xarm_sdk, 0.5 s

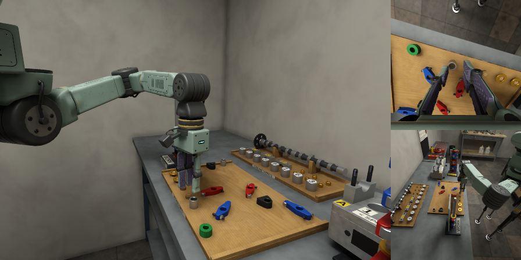R 509 -241 79, 0 1 -100, 20 98 1, 32. Base. Camera 138 -583 327, 73 65 -21, 66 -75 0
arm.set_servo_cartesian([509.1, -240.7, 79.0, 179.5, -0.1, 168.6])
arm.set_gripper_position(230)
base.move(0.0, 0.0, 0.0)

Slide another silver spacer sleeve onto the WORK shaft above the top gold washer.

arm.set_servo_cartesian([505.0, -249.1, 57.0, 180.2, 0.1, 168.5])
base.move(0.1, 0.0, 0.0)
